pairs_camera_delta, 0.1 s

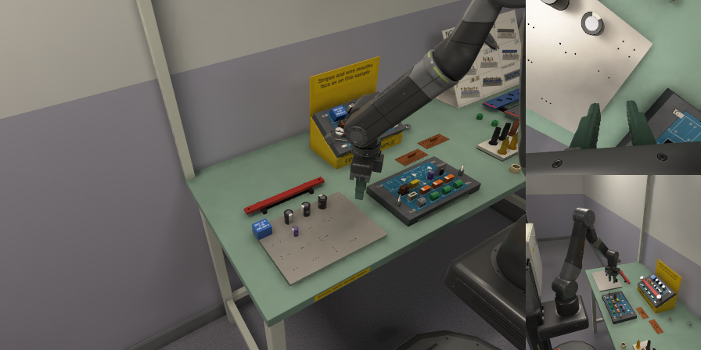R 258 40 930, 9 79 61, 38 -59 71, 30. Base. Camera 693, -8 -79 -61

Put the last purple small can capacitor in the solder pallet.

position x=-50 y=+18 z=-14 rotation rx=+0.7 ry=+9.6 rz=+7.9 | base forward=+0 left=+0 turn_left=+0.0
